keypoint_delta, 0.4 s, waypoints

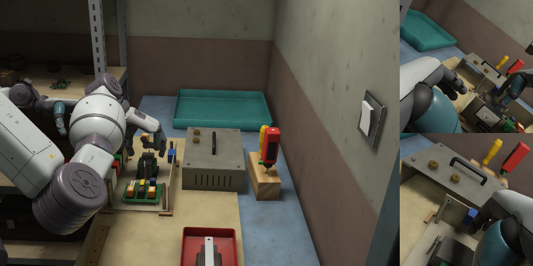R -156 647 1130, 0 100 5, 100 0 -2, 52, tips 21 8 153, 21 108 154, 9 54 91. L -394 612 1231, 56 39 -73, -80 0 -60, 105, tips 21 5 153, 30 -121 155, 6 -121 154. Base. Camera 1549, 1 45 89, 100 -3 0

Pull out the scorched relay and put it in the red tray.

R500447501500499499500499499t500500500i500499500m500500502 L500500500t500500500m500500500 B500500500
